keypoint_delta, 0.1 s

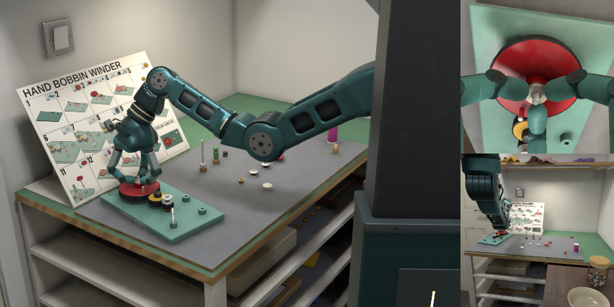R -223 608 1217, -1 100 0, 93 1 36, 17, tips 0 -17 135, 14 8 136, -14 8 135. Base. Camera 664, -1 40 91, 100 2 0

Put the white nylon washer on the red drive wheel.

R500501501496500497504500501t500497500i503502500m497501500 B500500500
